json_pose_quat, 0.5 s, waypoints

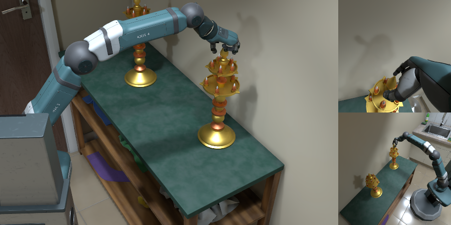R 335 -647 405, 40 -6 -91, -14 -99 0, 33, tips 15 14 124, 15 80 125, 6 44 73. Base. Camera -988 -404 1253, 76 -3 -65, -4 -100 0
{"arm": {"position": [0.335, -0.647, 0.405], "rotation": [0.016, 0.976, -0.068, 0.208], "gripper": 0.033, "thumb": [0.015, 0.014, 0.124], "index": [0.015, 0.080, 0.125], "middle": [0.006, 0.044, 0.073]}, "base": [0.000, 0.000, 0.000]}

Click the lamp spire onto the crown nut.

{"arm": {"position": [0.299, -0.623, 0.457], "rotation": [0.020, 0.974, -0.087, 0.209], "index": [0.015, 0.080, 0.126], "middle": [0.006, 0.044, 0.074]}}
